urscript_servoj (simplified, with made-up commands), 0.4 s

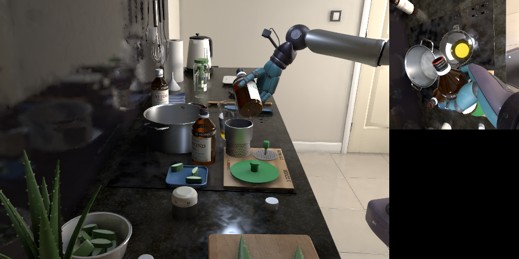R joints 28 7 -18 76 22 67 100, 506 -294 200, 89 22 -39, -23 -52 -82, 58, tips 15 9 124, 21 81 125, 4 83 126, -12 85 121, -28 82 109. Torso joints 479. Base. Camera 900 782 520, -20 -91 -37, -98 22 0
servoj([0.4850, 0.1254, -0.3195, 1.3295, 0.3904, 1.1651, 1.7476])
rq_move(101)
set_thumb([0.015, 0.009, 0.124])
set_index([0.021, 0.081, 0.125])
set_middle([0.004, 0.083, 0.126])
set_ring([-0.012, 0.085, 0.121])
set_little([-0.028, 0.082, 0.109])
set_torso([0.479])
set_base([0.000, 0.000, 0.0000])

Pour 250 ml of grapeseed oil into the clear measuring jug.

servoj([0.5778, 0.2041, -0.3302, 1.2873, 0.6277, 1.3402, 1.7375])
rq_move(141)
set_thumb([0.018, 0.051, 0.114])
set_index([0.020, 0.056, 0.121])
set_middle([0.005, 0.068, 0.123])
set_ring([-0.012, 0.079, 0.121])
set_little([-0.028, 0.079, 0.109])
